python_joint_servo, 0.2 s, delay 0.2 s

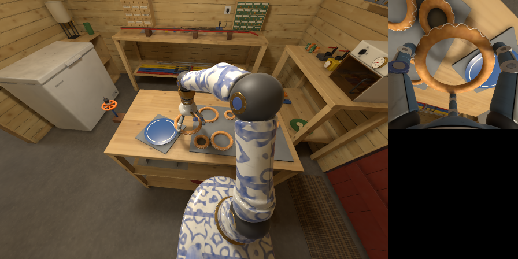R joints -15 26 19 95 -9 61 -53, 472 234 984, 0 0 -100, 0 100 0, 142, tips 0 -82 146, 74 42 144, -76 43 144. Torso joints 512. Base. Head 6 53. Camera 14 158 1528, 60 6 -80, 10 -100 0
arm.servo_j([-0.270, 0.451, 0.326, 1.651, -0.163, 1.071, -0.923])
arm.gripper.move(0.142)
arm.move_thumb(0.000, -0.082, 0.146)
arm.move_index(0.074, 0.042, 0.144)
arm.move_middle(-0.076, 0.043, 0.144)
torso.move(0.512)
base.move(0.000, 0.000, 0.000)
head.move(0.097, 0.921)

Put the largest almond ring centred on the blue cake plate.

arm.servo_j([-0.470, 0.634, 0.336, 1.388, -0.214, 1.153, -0.737])
arm.gripper.move(0.139)
arm.move_thumb(0.000, -0.079, 0.147)
arm.move_index(0.070, 0.041, 0.145)
arm.move_middle(-0.071, 0.041, 0.146)
head.move(0.096, 0.921)
